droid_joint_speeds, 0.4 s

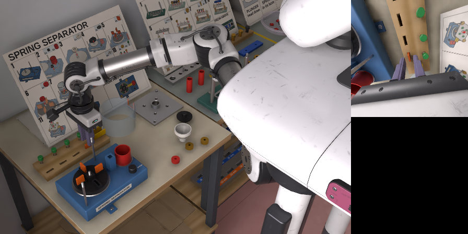R joints 34 97 -104 90 -83 75 -36, 788 95 50, 0 0 -100, 100 0 0, 21. Torso joints 644. Base. Camera -70 582 989, 53 -53 -67, -70 -71 0

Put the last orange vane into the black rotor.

[-0.01, -0.05, -0.04, -0.01, -0.05, -0.05, -0.01, 0.85, 0.000, 0.000, 0.000, 0.000]
